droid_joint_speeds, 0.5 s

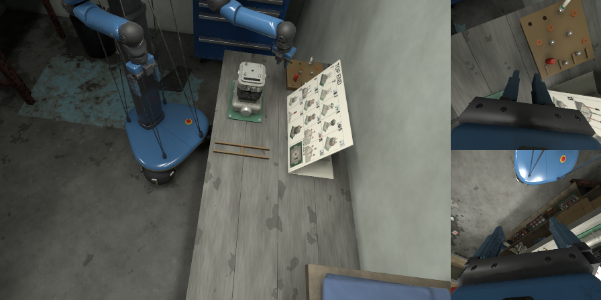R joints 3 -40 143 0 -98 -3, 218 -222 192, 10 0 -99, 0 100 0, 94. L joints 4 16 81 -20 -94 -96, 536 324 130, 1 34 -94, 100 0 1, 28. Torso joints 835. Base. Camera 887 -708 1046, -25 45 -86, 79 60 8

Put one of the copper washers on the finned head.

[0.02, -0.01, 0.00, 0.00, 0.01, -0.02, 0.00, 0.00, -0.01, 0.02, 0.00, -0.01, 0.00, 0.71, 0.000, 0.149, 0.062, 0.015]
